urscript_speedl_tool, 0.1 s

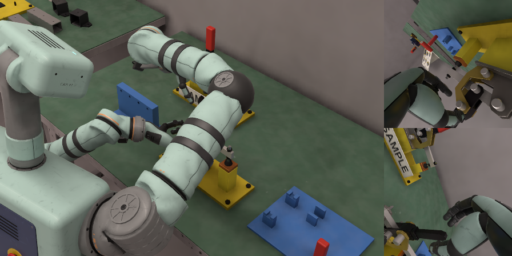R 25 772 1038, 35 88 -31, 70 -3 71, 40, tips 13 12 105, 18 67 105, 4 64 105. L -8 856 1001, 74 8 67, -65 -21 73, 19, tips 13 -18 104, 13 -61 105, 6 -37 58. Base. Camera 1034, 1 65 76, 100 -1 0

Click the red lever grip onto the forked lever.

speedl(in_tool([-0.109, -0.009, 0.027, 0.01, 0.17, 0.00]), a=5) # right
rq_move(104) # right
set_thumb([0.000, 0.000, 0.000]) # right
set_index([0.000, 0.000, 0.000]) # right
set_middle([0.000, 0.000, 0.000]) # right
speedl(in_tool([-0.054, 0.113, -0.094, -0.07, 0.05, -0.05]), a=5) # left
rq_move(193) # left
set_thumb([0.000, 0.000, 0.000]) # left
set_index([0.000, 0.000, 0.000]) # left
set_middle([0.000, 0.000, 0.000]) # left
set_base([0.000, 0.000, 0.00])
